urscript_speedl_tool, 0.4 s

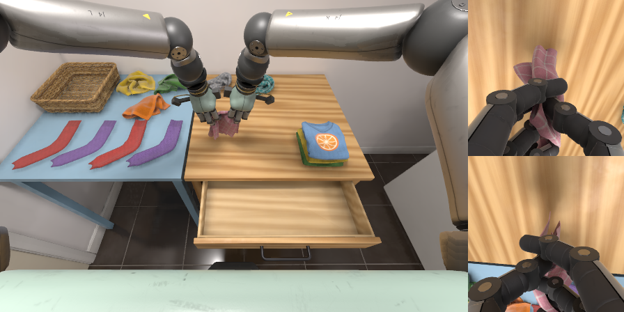R 9 470 508, -17 96 24, -4 24 -97, 0, tips 0 -3 140, 23 -15 139, 0 12 149, -23 -11 141. L -75 475 506, 17 96 23, -5 -23 97, 0, tips 0 5 143, 23 10 140, 0 -13 148, -23 5 145. Base. Head 0 54. Camera 1445, 0 82 58, 100 0 0

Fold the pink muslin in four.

speedl(in_tool([0.001, -0.001, 0.000, 0.00, 0.00, 0.00]), a=5) # right
rq_move(255) # right
set_thumb([0.000, 0.000, 0.000]) # right
set_index([0.000, 0.000, 0.000]) # right
set_middle([0.000, 0.000, 0.000]) # right
set_ring([0.000, 0.000, 0.000]) # right
speedl(in_tool([-0.001, 0.000, 0.001, 0.00, 0.00, 0.00]), a=5) # left
rq_move(255) # left
set_thumb([0.000, 0.000, 0.000]) # left
set_index([0.000, 0.000, 0.000]) # left
set_middle([0.000, 0.000, 0.000]) # left
set_ring([0.000, 0.000, 0.000]) # left
set_base([0.000, -0.002, -0.001])
set_head([0.00, 0.00])
